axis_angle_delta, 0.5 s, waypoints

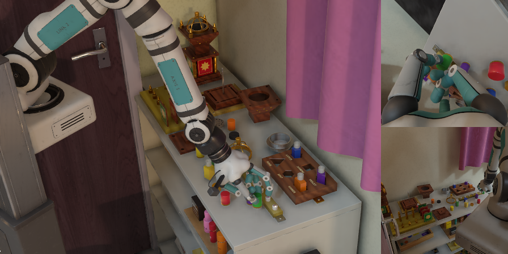R 347 -495 66, 27 -45 -85, 67 72 -16, 22, tips 0 -18 144, -21 7 88, -10 -14 112, -12 18 147, -39 -13 146. Base. Camera -594 -1286 1115, 57 61 -55, 69 -72 -8

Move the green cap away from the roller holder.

position: -5.6 -0.4 -1.5; rotation: 0.07 0.03 1.00 12.6; gripper: 1.8; thumb: 0.0 0.3 -0.1; index: 0.1 -0.1 0.6; middle: -0.1 -0.3 -0.7; ring: 0.2 -0.6 -0.3; little: 0.0 0.0 0.0
